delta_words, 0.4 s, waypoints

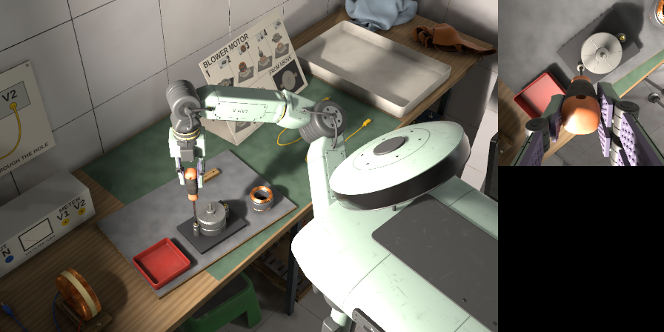R -144 1042 1030, 0 100 1, 100 0 5, 31. Base. Camera 2148, 0 70 72, 100 0 0

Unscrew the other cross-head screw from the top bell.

R right 2 down 2 away 1 ccw 54 close 9 B500500500
